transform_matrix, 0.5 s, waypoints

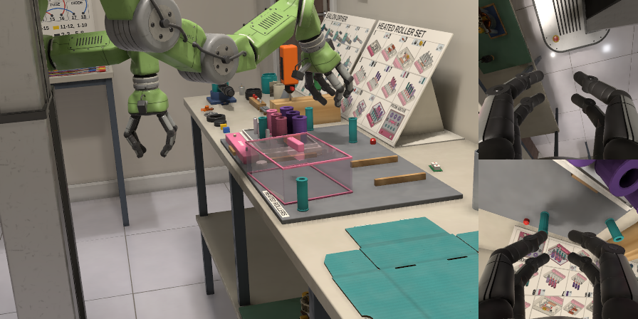R 590 158 909, 40 24 -89, -50 87 1, 27, tips 18 -22 147, 18 21 147, -18 22 147, -18 -21 146. L 140 183 821, 0 0 -100, -96 26 0, 40, tips 18 28 147, 18 -28 147, -18 -28 147, -18 28 147. Base. Camera 51 -1343 1245, 18 94 -29, 98 -21 -6
right matrix: -0.768 -0.502 0.398 0.590 -0.442 0.865 0.236 0.158 -0.463 0.006 -0.886 0.909; gripper: 0.027; thumb: 0.018 -0.022 0.147; index: 0.018 0.021 0.147; middle: -0.018 0.022 0.147; ring: -0.018 -0.021 0.146
left matrix: -0.264 -0.964 0.001 0.140 -0.964 0.264 -0.002 0.183 0.002 -0.001 -1.000 0.821; gripper: 0.040; thumb: 0.018 0.028 0.147; index: 0.018 -0.028 0.147; middle: -0.018 -0.028 0.147; ring: -0.018 0.028 0.147
base: 0.000 0.000 0.000

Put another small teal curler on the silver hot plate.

right matrix: -0.765 -0.501 0.406 0.645 -0.440 0.866 0.238 0.154 -0.470 0.003 -0.882 0.889; ring: -0.018 -0.021 0.147
left matrix: -0.264 -0.965 -0.001 0.141 -0.965 0.264 -0.002 0.183 0.002 0.000 -1.000 0.821; thumb: 0.018 0.029 0.147; index: 0.018 -0.029 0.147
